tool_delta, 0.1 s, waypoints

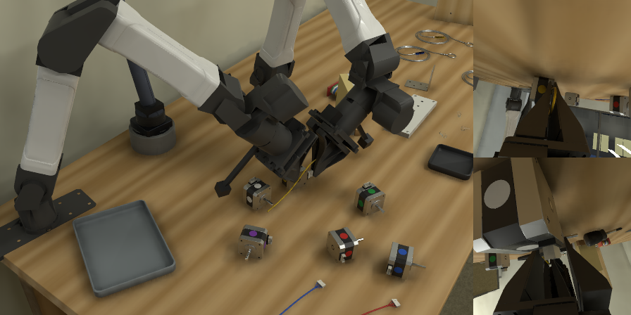R 99 618 768, 56 70 45, -58 -5 81, 35. L 160 630 790, -65 67 -37, 50 1 -87, 4. Camera 651, 0 60 80, 100 0 0

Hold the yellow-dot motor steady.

R500500500500500500490 L497500503500500501496
